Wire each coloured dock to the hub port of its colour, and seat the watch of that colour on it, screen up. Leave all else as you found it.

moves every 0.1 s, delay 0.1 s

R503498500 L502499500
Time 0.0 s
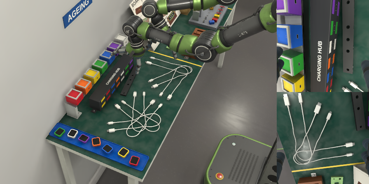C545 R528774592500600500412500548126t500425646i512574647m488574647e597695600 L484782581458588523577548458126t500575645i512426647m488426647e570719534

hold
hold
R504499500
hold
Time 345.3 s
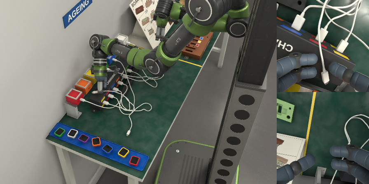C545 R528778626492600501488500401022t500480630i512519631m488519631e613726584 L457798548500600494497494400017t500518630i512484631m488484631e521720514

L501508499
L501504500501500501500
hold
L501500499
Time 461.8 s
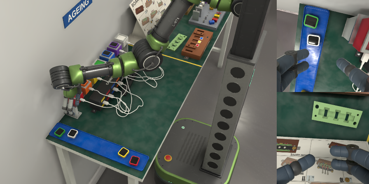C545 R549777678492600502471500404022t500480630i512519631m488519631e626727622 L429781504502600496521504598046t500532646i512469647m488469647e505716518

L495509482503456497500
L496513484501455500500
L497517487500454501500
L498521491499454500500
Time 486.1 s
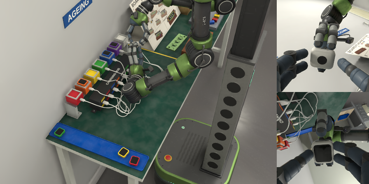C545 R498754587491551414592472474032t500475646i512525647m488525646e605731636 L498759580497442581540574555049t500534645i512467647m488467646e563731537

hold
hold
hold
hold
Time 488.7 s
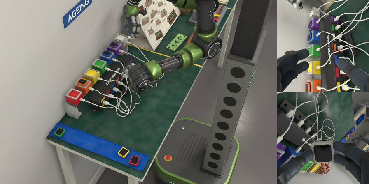C545 R490760609499577436546444431032t500475646i512525647m488525646e582729635 L491768537469554578543581461046t500532645i512469647m488469646e571728549

R489509524517522485500 L496510451468494489500
R489510524518523487500 L496510451469493489500
R489510524519524488500 L496511451470492489500
R490510523519524490500 L496511451471491488500
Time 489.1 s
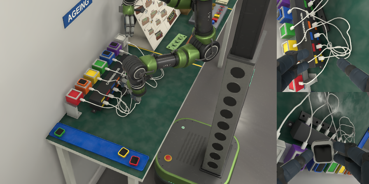C545 R486764617498588453516454413032t500475646i512525647m488525646e574727634 L489773519473581551556557440046t500532645i512469647m488469646e568729545

R490509522519524491500 L496512451473490488500
R490510522519523493500 L496511451475490488500
R490510521520522495500 L496512452476489488500
R491511520519520499500 L496513453478489488500
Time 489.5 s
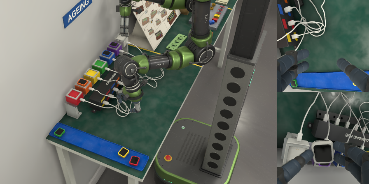C545 R481768626496597477485477404032t500475646i512525647m488525646e566725632 L487778500482597519571526434046t500532645i512469647m488469646e562730541

R492511518519518502500 L496514455479488489500
R494512516517516504500 L496517458482488489500
R494512515516514504500 L496520461484489490500
R495513513513513501500 L496524465489492493500
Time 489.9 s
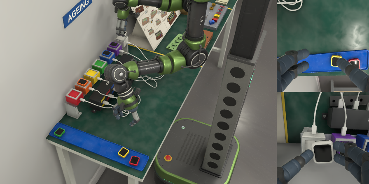C545 R479772631491599496469493405032t500475646i512525647m488525646e564724630 L486783487492600499580506440046t500532645i512469647m488469646e554731536

R495513511510512497500 L496527468
R496512509506510495500 L497528473
R497511507503507495500 L497528477
R499507505 L498527481
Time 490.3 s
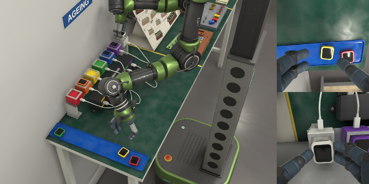C545 R477776634495600506458503409032t500475646i512525647m488525646e558721629 L485793477496600494582500443046t500532645i512469647m488469646e548731533

L498526484
L499524487
L499520489
L499513493
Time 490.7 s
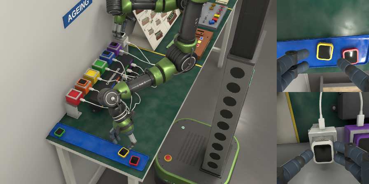C545 R477777635496600506457504410032t500475646i512525647m488525646e557721629 L483801472496600494582500443046t500532645i512469647m488469646e544731530

L500506496
hold
hold
hold
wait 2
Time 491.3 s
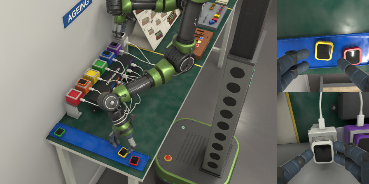C545 R477777635496600506457504410032t500475646i512525647m488525646e557721629 L483803471496600494582500443046t500532645i512469647m488469646e543730530

R501503500500501499500
R501506500500501498500
R501508500
R501507500
R501505500
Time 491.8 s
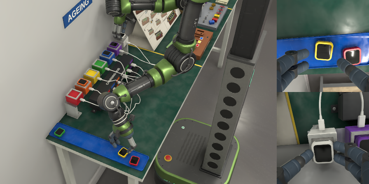C545 R477779635498600506456505410032t500475646i512525647m488525646e556720629 L483803471496600494582500443046t500532645i512469647m488469646e543730530

R501503501t500504499i500496499m500498500
R501502501t500501500i500499500m500499500
Rt500499500i500501500m500501500
Rt500498500i500503501m500502500
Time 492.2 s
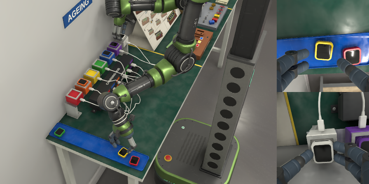C545 R477780635498600506456504410033t500475646i512525646m488525647e556720629 L483803471496600494582500443046t500532645i512469647m488469646e543730530

Rt500497500i500505501m500504500
Rt500496500i500505500m500505500
Rt500494500i500506500
Ri500505500
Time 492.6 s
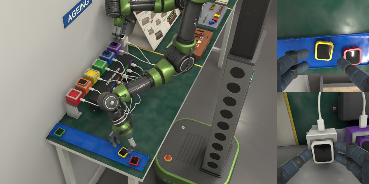C545 R477781635498600506456505410041t500471646i512529647m488529647e556720629 L483803471496600494582500443046t500532645i512469647m488469646e543730530

Rt500498500i500502500
hold
Ri500499500
hold
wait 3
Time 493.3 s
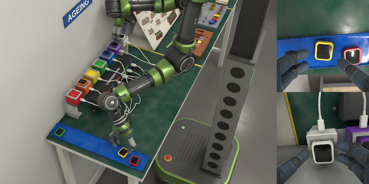C545 R477781635498600506456505410046t500468646i512531647m488531647e556720629 L483803471496600494582500443046t500532645i512469647m488469646e543730530

R502499501
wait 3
R506487498500497504500 L502504501
R513477493500493508500 L502509501
R526474484500488509500 L503512501
R538480475499484507500 L503513500
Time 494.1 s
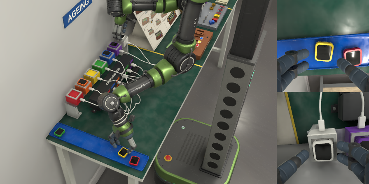C545 R479776634493600506460503408046t500468646i512531647m488531647e563723629 L483805471496600494582500443046t500532645i512469647m488469646e543730529

R545487469499480503500 L503513500
R547492466499478499500 L502513500
R544496466498479498500 L501511501
R539498470498482499500 L500508501
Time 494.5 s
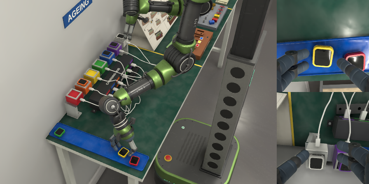C545 R494772622488599502484500401046t500468646i512531647m488531647e580729629 L484810471496600494582500443046t500532645i512469647m488469646e542730529

R527499480498488499500 L500505501
R515499490499493500500
hold
Lt500496500i500505499m500504500
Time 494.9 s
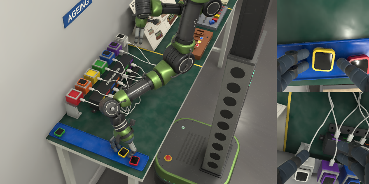C545 R501772617489599500495499400046t500468646i512531647m488531647e586730630 L484811471495600494582500443046t500532645i512469647m488469646e541730529

Lt500495500i500506499m500505500
Lt500495500i500506500
Lt500495500i500505500m500505500
Lt500495500i500504500m500504500
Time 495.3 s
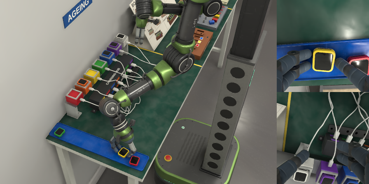C545 R501772616489599500496499400046t500468646i512531647m488531647e586730630 L483811471496600494582500443035t500527646i512475647m488475646e541730529

Lt500495500i500505500m500504500
Lt500498500i500502500m500501500
Lt500495498i500504499m500503499
Lm500504499
Lt500493498i500506499m500506499
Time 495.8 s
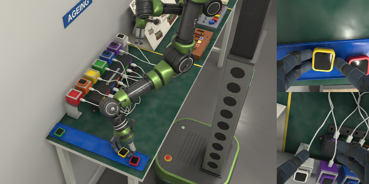C545 R501772617489599500496499400046t500468646i512531647m488531647e586730630 L484811471496600494582500443034t500526645i512475647m488475647e541730529

hold
Lt500494499i500506499
hold
hold
R510501511 L501495500
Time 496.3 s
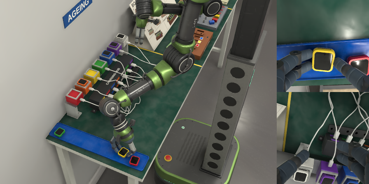C545 R501772617489599500496499400046t500468646i512531647m488531647e586730630 L484811471495600494582500443033t500526645i512476647m488475647e541730529

R520502523 L501489501
R531503538500502500500 L501479502500500500500
R539504548500503500500 L500469506500501500500
R545504555500505499500 L495463518500506500500
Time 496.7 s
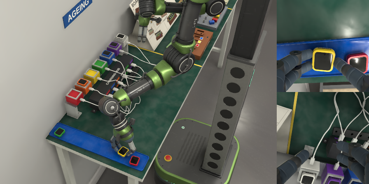C545 R509773627489599499494499400046t500468646i512531647m488531647e596731634 L483806472496600494582500443033t500526645i512476647m488476647e543730530

R548505559500507499500 L489461532500512500500
R549505560501508499500 L484466548500518500500
R549505561501509499500 L480472558501522500500
R549505561501509499500 L478476564501525500500
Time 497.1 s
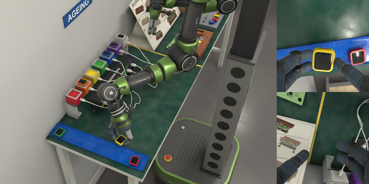C545 R522774644490599500487499401046t500468646i512531647m488531647e613730636 L479795482495600494574500432033t500526645i512476647m488476647e548731534

R549505560501510498500 L477478565501528500500
R548505559501509498500 L477479566501530500500
R546505556501508499500 L477478566501531500500
R542505551501507499500 L477478566501532500500
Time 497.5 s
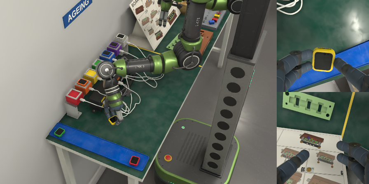C545 R538776664492600501477499403046t500468646i512531647m488531647e624728630 L471788504494600496549500413033t500526645i512476647m488476647e552731535

R536504543501505499500 L477478566502533500500
R524502529 L476479566502533500500
R513501515 L476479566502533500500
R505500505501501500500 L476479566501532501500
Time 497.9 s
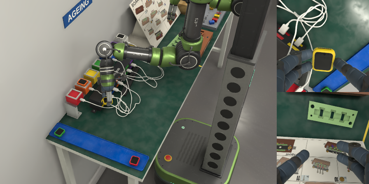C545 R549777677492600501471499404046t500468646i512531647m488531647e626727623 L464781526494600500513500401033t500526645i512476647m488476647e550731536

L475479566501530501500
L474481565501528500500
L471485562501526500500
L471492556501522500500
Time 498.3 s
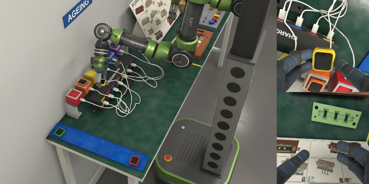C545 R550777678493600502471500404046t500468646i512531647m488531647e626726623 L455774548494600502479501402033t500526645i512476647m488476647e542730539

L471500548501518500500
L476509536501513500500
L482514525501508500500
L491512514501504500500
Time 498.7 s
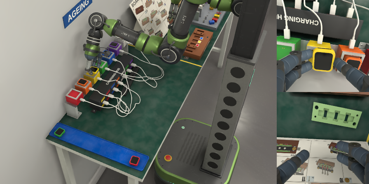C545 R549777678493600502471500404046t500468646i512531647m488531647e626726623 L445775564495600504460501409033t500526645i512476647m488476647e533729544

hold
L500502501
hold
hold
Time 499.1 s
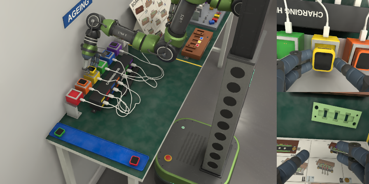C545 R550777678492600502471500404046t500468646i512531647m488531647e626726623 L444778566495600504457502410033t500526645i512476647m488476647e532729545

R500500500
hold
hold
hold
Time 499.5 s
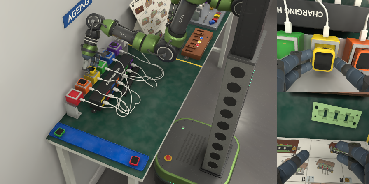C545 R549777678493600502471500404046t500468646i512531647m488531647e626726623 L443778566495600504458502409033t500526645i512476647m488476647e532729545

L500499499
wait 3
L501503500500501501500
L501506499
L502509499
L502508499
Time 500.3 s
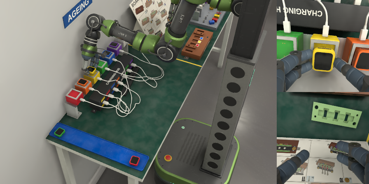C545 R549777678493600502471500404046t500468646i512531647m488531647e626726623 L443779566494600504457502410033t500526645i512476647m488476647e533729544

L501506500
L501504500t500496499i500504499m500504499
Lt500499500i500501500m500501500
Lt500501500i500499500m500499500
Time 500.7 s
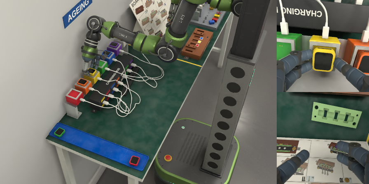C545 R550777678492600502471500404046t500468646i512531647m488531647e626726623 L443781566494600505457502410033t500526646i512476646m488476647e533729544

Lt500502500i500497501m500497500
Lt500503500i500495501m500496500
Lt500504500i500494501m500495500
Lt500504500i500491501m500495500
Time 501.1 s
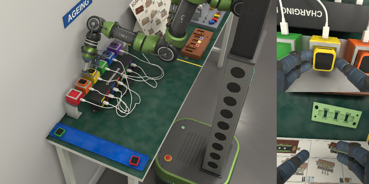C545 R549777678493600502471500404046t500468646i512531647m488531647e626727623 L443781566495600505457502410038t500529646i512476646m488473647e533729544

Li500490501
Lt500501500i500493501
Li500499500
hold
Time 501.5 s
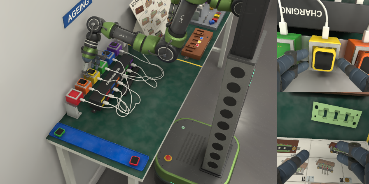C545 R549777678493600502471500404046t500468646i512531647m488531647e626727623 L443781566495600504457502410047t500532646i512467647m488469647e533729544

Li500502500
hold
hold
L507488496
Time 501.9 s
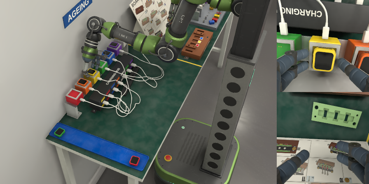C545 R549777678493600502471500404046t500468646i512531647m488531647e626726623 L443781566494600504457502410047t500532646i512469647m488469647e533729544

L515478492500499500500
L530476480500493500500
L541483467500486500500
L544497451500479500500
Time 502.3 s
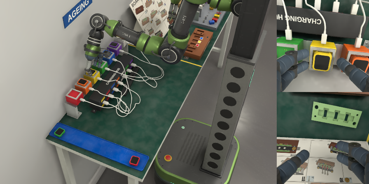C545 R549777678493600502471500404046t500468646i512531647m488531647e626726623 L451775561494600504463502407047t500532646i512469647m488469647e540730541

L540507440500474500500
L534515433500470500500
L531518430499468500500
L530519429499465500500
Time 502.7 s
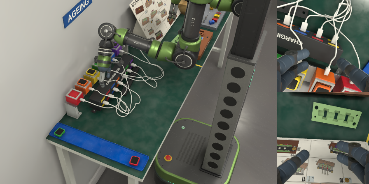C545 R549777678492600502471500404046t500468646i512531647m488531647e626727623 L464779537492600502499502400047t500532646i512469647m488469647e552731536

L530519429499464500500
L530519429499462500500
L531520429499462499500
L531520429499462499500
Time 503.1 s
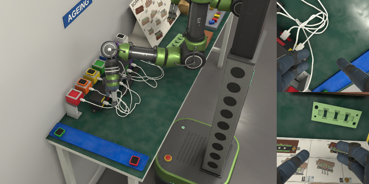C545 R549777678492600502471500404046t500468646i512531647m488531647e626727623 L473785516492600499536502407046t500532646i512469647m488469647e557731536

L530520429499462499500
L530520429499463499500
L529519429499464499500
L529519429499466500500
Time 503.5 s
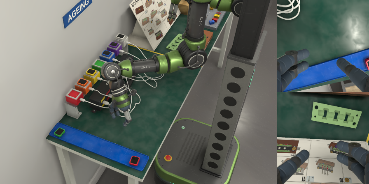C545 R549777678492600502471500404046t500468646i512531647m488531647e626727623 L483792492494600496571502430046t500532646i512469647m488469647e554731536

L529519430499468500500
L527518434498472499500
L525517440499477499500
L520518451499483499500
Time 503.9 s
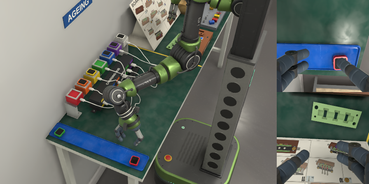C545 R549777678492600502471500404046t500468646i512531647m488531647e626727623 L493799468496600494592501460046t500532646i512469647m488469647e547731531

L516519463499489500500
L510514478499494500500
L505508490
hold
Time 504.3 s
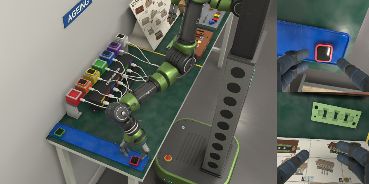C545 R549777678493600502471500404046t500468646i512531647m488531647e626727623 L496803461497600494594501467046t500532646i512469647m488469647e543730527

hold
hold
hold
hold
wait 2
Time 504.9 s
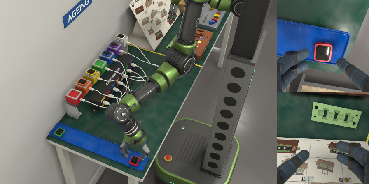C545 R549777678493600502471500404046t500468646i512531647m488531647e626727623 L496803461497600493594501467046t500532646i512469647m488469647e543730527

L501499501
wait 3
L501508500
L501515499499500499500
L501519499
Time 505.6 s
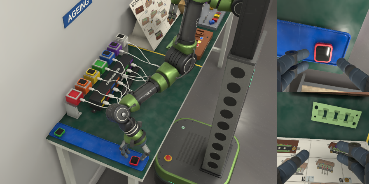C545 R549777678493600502471500404046t500468646i512531647m488531647e626727623 L496806461497600493594500467046t500532646i512469647m488469647e543730527

L500517500
L500512500
L500508500
L501504500
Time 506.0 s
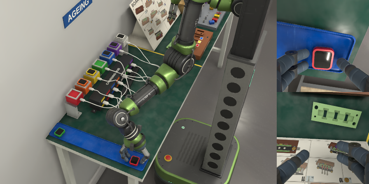C545 R549777678493600502471500404046t500468646i512531647m488531647e626727623 L496811460498600493594499467046t500532646i512469647m488469647e541730526

hold
hold
Lt500495500i500505500m500505500
Li500506500m500506500
Lt500494500
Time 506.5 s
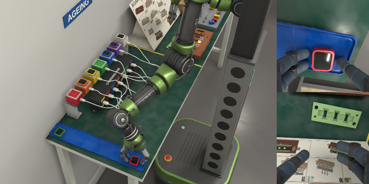C545 R549777678493600502471500404046t500468646i512531647m488531647e626727623 L496811460498600492594499467043t500530646i512471647m488470647e541730525

Lt500494500i500506500m500506500
Lt500494500i500506500m500506500
Lt500499500i500501500m500501500
Lt500496499i500503499m500503499
Lt500493497i500504498m500504498
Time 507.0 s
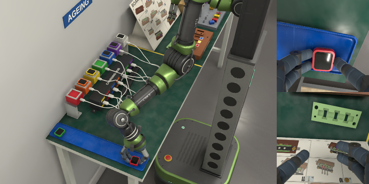C545 R549777678493600502471500404046t500468646i512531647m488531647e626727623 L496811460498600493594499467034t500526646i512475647m488475647e541730526

Li500505498
Lt500493498i500506499m500506499
Lm500506499
hold
hold
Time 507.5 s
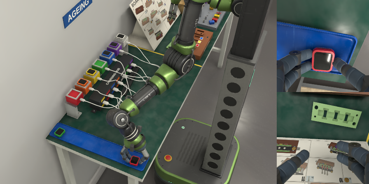C545 R549777678493600502471500404046t500468646i512531647m488531647e626727623 L496811460498600493594499467033t500525645i512475647m488475647e541730526

L501495500
L501489500
L500478502
L497468505500502500500
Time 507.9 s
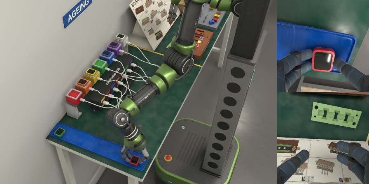C545 R549777678493600502471500404046t500468646i512531647m488531647e626727623 L496809460498600492594499467033t500525645i512475647m488475647e542730526

L486462516500509500500
L474461529501517500500
L462466542501525500500
L455470549501531500500
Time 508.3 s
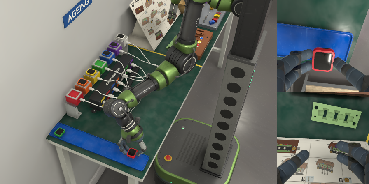C545 R549777678493600502471500404046t500468646i512531647m488531647e626727623 L490797466497600493590499456033t500525645i512475647m488475647e544731530

L452474554501535500500
L451476555501538500500
L451476555501540500500
L450476554501542501500
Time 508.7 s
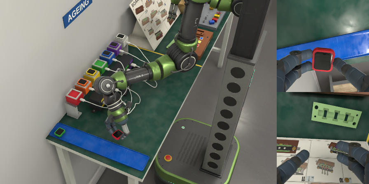C545 R549777678493600502471500404046t500468646i512531647m488531647e626727623 L472788486496600495561499421033t500525645i512475647m488475647e545731533

L450476554501543501500
L450476555501543500500
L450476555501542500500
L450476554501541500500
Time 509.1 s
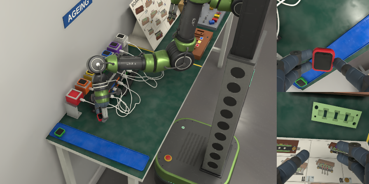C545 R549777678493600502471500404046t500468646i512531647m488531647e626727623 L455780504494600499516499401033t500525645i512475647m488475647e540730534

L449479553501538501500
L449483552501536501500
L451490548501531500500
L455497541501525500500
